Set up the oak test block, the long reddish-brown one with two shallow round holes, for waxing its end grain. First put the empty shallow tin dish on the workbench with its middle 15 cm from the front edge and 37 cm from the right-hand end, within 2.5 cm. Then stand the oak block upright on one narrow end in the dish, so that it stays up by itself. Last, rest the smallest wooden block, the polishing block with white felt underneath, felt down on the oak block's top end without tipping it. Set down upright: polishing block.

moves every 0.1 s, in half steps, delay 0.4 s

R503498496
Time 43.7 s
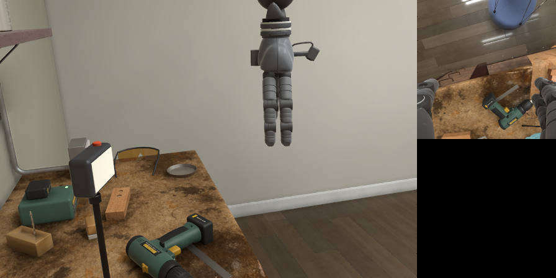C518 R538559447501600500490500400152t500408677i515590678m485590678e597440532

hold
R502496499
R501496502
R501494502
R500494504501502502500
R499494507
R500494509500504500500
R500494509500504500500e513500509
R499494512501504502500e515496508
R498492514e516498510
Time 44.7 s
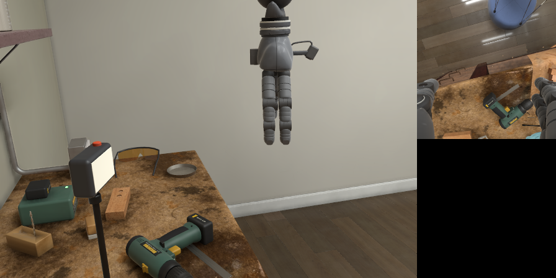C518 R537558449500600500489500401152t500408677i515590678m485590678e598440533

R497490517501504502500e520500513
R498490519501504502500e520500513
R499490521499504503500e522500514
R498490523499506503500e525500515
R497488526501506502500e525502515
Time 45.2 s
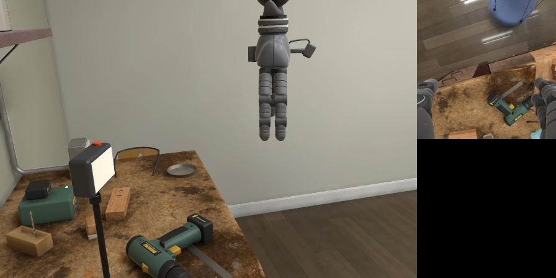C518 R536557453499600500486500401152t500408677i515590678m485590678e602439534

R497488526501506502500e524502513
R495488527499506503500e527500514
R497488530499508503500e531500518
R498488532499508503500e530502516
R499486534499508503500e533502517
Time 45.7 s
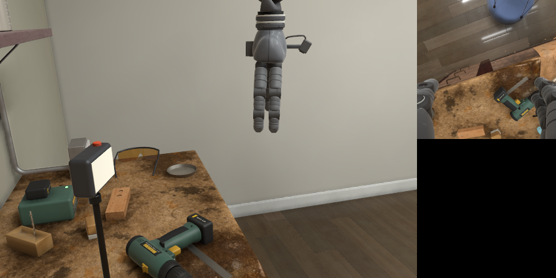C518 R535555460497600500481499402152t500408677i515590678m485590678e608438537

R499486534499508503500e532502515
R498486537499508503500e532502515
R498488537500508504500e535504516
R499486538500508504500e536506518
R502486541499508503500e537506517
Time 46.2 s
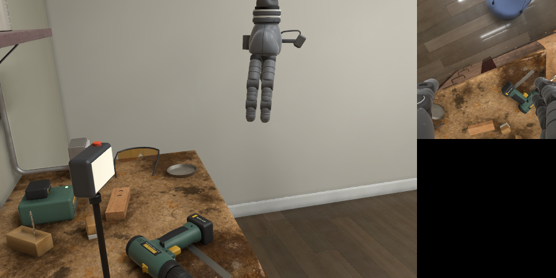C518 R534552469495600498474497403152t500408677i515590678m485590678e617437541

R502486541497510504500e540506518
R503488543497510504500e540508518
R503488543497510504500e540510518
R503490543497510504500e540512518
R504490545497510504500e540514518
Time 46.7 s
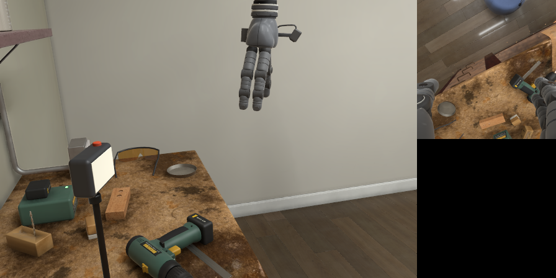C518 R533549481492600497467494406152t500408677i515590678m485590678e627437545

R504490545497510504500e541516520
R506492544497510504500e544518521
R507494546495510504500e542518517
R507494546495510504500e545520518
R509494545495510504500e543524519
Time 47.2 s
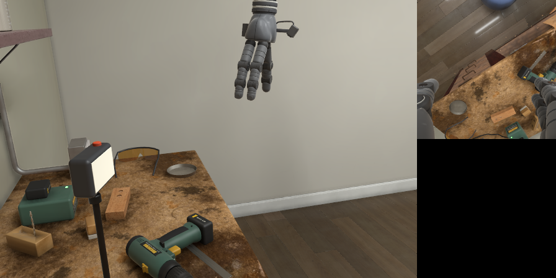C518 R533547493488599494458490410152t500408677i515590678m485590678e639440550

R510498544495510504500e543526519
R510500544495510504500e540528518
R509502542495510504500e540530518
R509502542494510505500e539532516
R509504540493508504500e537534517
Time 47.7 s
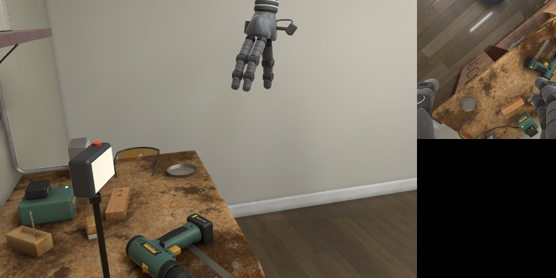C518 R534546505484598490451484414152t500408677i515590678m485590678e648444554

R510508538493508504500e537536517
R510510538493508504500e535538516
R509512536491508504500e535542516
R508514534491508504500e534540515
R509518531494508505500e529546515
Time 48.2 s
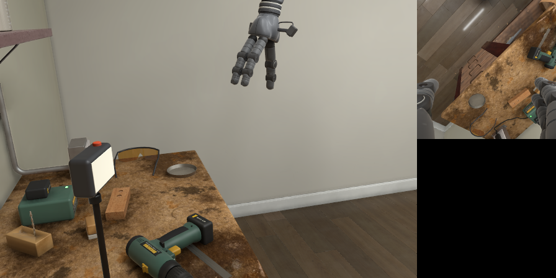C518 R536548518479597486445476420152t500408677i515590678m485590678e659451558

R507518528494508505500e529548515
R505520524491508504500e524548513
R502522523491506504500e520550513
R502526521491504504500e517552512
R502528517490504503500e517552512
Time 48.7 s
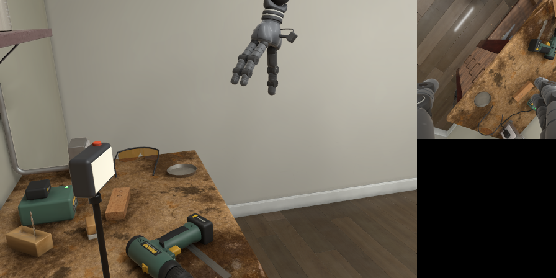C518 R538553529473594479440466427152t500408677i515590678m485590678e671464563

R501528515490504503500e514552511
R501528515490504503500e512554510
R501530511490502503500e509554509
R500532509492502502500e502556508
R496532506492500502500e499552507
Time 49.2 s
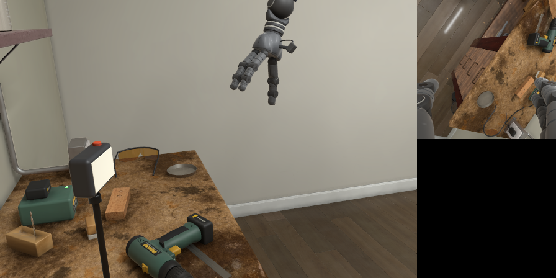C518 R538560535469590471438457434152t500408677i515590678m485590678e675477566

R495532503492500502500e496554506
R493532499492500502500e494554505
R491532495492498502500e489552505
R489534492492496502500e484554503
R487534486492496502500
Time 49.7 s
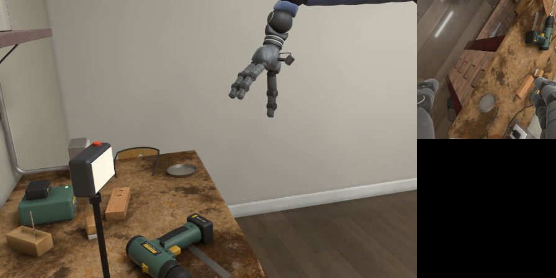C518 R537569538466587464438451439152t500408677i515590678m485590678e676488567

R486534485492496502500
R483532484492496502500
R479530479492496502500e471546501
R478528477494494501500e468534498
R473530471492492502500e461538497
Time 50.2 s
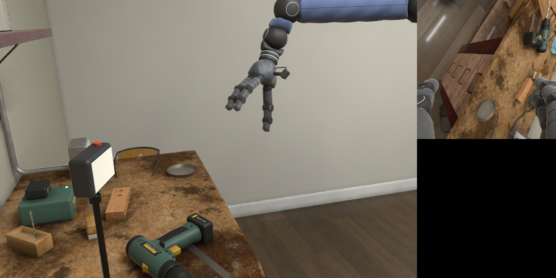C518 R534580536466583455440444442152t500408677i515590678m485590678e672504569

R467536465492492502500e452548497
R465534464492492502500e451548495
R468526467495492503500e455536495
R472520465495492503500e457532494
R471516463496492502500e456528492
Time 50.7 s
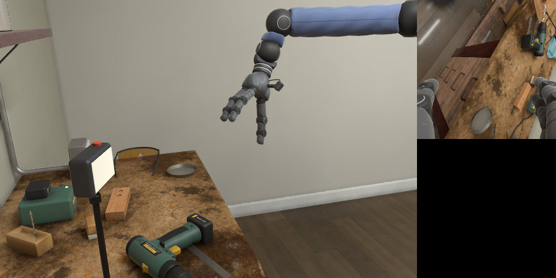C518 R528588531468579448444440444152t500408677i515590678m485590678e664515568

R468518462496492502500e454526492
R466514463496490502500e446522491
R466514463496490502500e448520490
R467510460499490503500e448516490
R467508460499490503500e450512489
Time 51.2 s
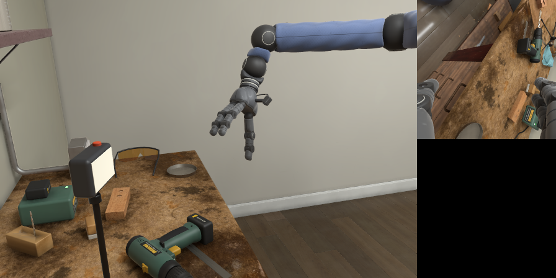C518 R519595522471575441449436443152t500408677i515590678m485590678e652523566

R467504460499490503500e447510488
R467504460501490502500e446510486
R465502461501490502500e444506485
R466500463501490502500e444502485
R467496465501490502500e446498484
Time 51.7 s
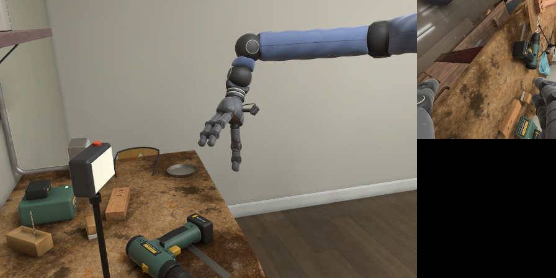C518 R510599513475573437455433440152t500408677i515590678m485590678e641526564

R468494462501490502500e446494484
R469492464504490503500e446492484
R468492467504490503500e445490483
R469490468504490503500e446488482
R469488468504490503500e448488481
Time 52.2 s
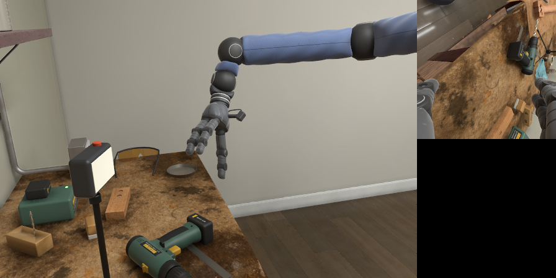C518 R499600502481573434463433436152t500408677i515590678m485590678e625526560

R473486471505490502500e448484481
R473486473505490502500e450480480
R472484476505492502500e453476481
R473484477505492502500e455476480
R475484481507492501500e454478478
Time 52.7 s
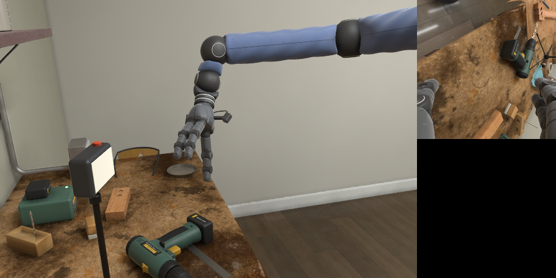C518 R491599494486574435471434431152t500408677i515590678m485590678e614523556

R477486485507492501500e454476478
R479492493509494500500e463474478
R481496503511498499500e463472483
R485504514514500497500e464472482
R489510523515502495500e466472481
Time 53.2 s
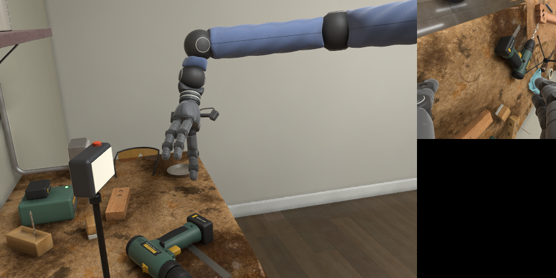C518 R483595489491578438478437425152t500408677i515590678m485590678e600515550

R493516535517506494500e472476485
R493516541517506494500e474472484
R497512544517506494500e475470485
R497510544519506493500e472474485
R496506546520506495500e475474485
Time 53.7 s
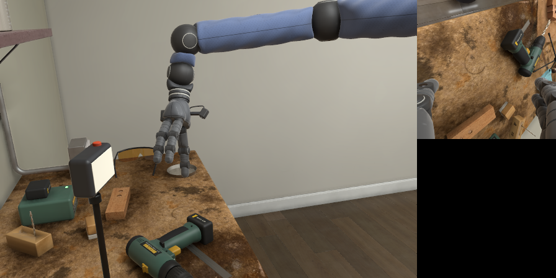C518 R478597493493584446477447419152t500408677i515590678m485590678e593507547

R496502546518506496500e478476486
R499498547516506497500e481474485
R501500547516506497500e479478484
R499494547516506497500e479480484
R499490547516506497500e479476484
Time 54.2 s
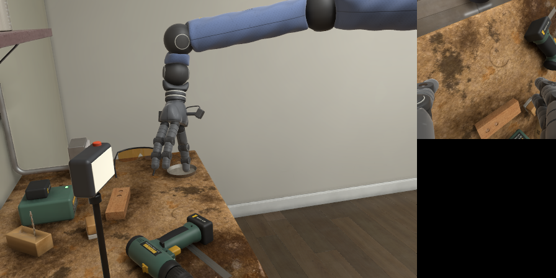C518 R476601506496592461470461413152t500408677i515590678m485590678e588499544

R502496546515506495500e478482482
R501488544514506497500e480476483
R501486542514504497500e484480486
R502486541514504497500e484484486
R503488538514504497500e484486486
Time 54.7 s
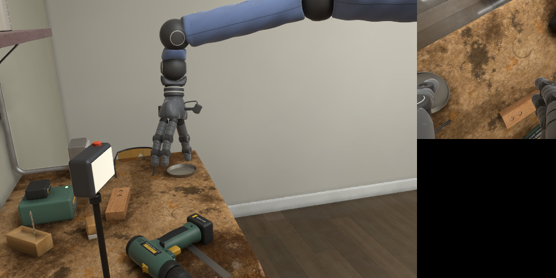C518 R476602520497596474464475410152t500408677i515590678m485590678e585492541

R502484537513504498500e484486486
R502484535511504499500e484484486
R503484534511504499500
R504482531511504499500
R504486527508504498500
